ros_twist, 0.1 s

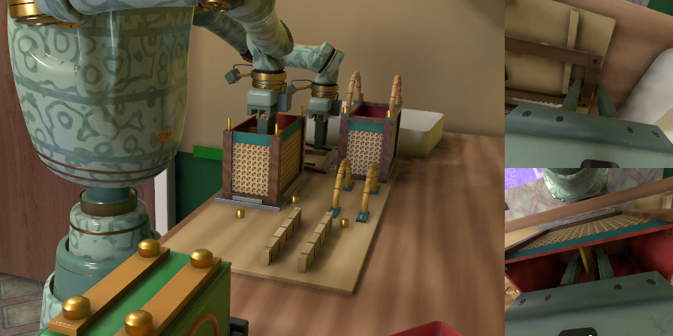R 361 39 99, 0 0 -100, -6 100 0, 28. L 383 371 29, -1 0 -100, -6 100 1, 30. Base. Camera 753 -988 406, -36 88 -31, 92 39 3

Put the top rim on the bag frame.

right_twist: {linear: {x: 0.000, y: 0.000, z: 0.000}, angular: {x: 0.00, y: 0.00, z: 0.00}}
right_gripper: {position: 0.028}
left_twist: {linear: {x: 0.000, y: 0.000, z: 0.000}, angular: {x: 0.00, y: 0.00, z: 0.00}}
left_gripper: {position: 0.030}
cmd_vel: {linear: {x: 0.000, y: 0.000}, angular: {z: 0.00}}
